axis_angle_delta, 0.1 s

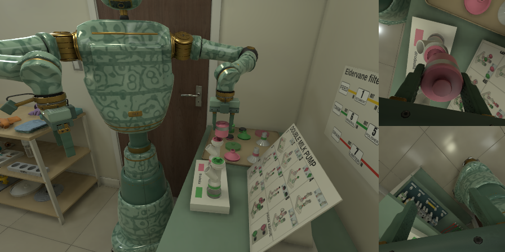R 421 -198 1091, 1 1 -100, -87 -50 -1, 80. L 325 335 1046, -2 0 -100, 38 92 -1, 53. Base. Camera 976 12 1366, -88 25 -40, 27 96 0

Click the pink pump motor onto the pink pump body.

right position: 0.0 0.1 0.0
left position: 0.0 -0.1 -0.2; rotation: 0.27 -0.71 0.65 0.8; gripper: 4.3
base: 0.0 0.0 0.0
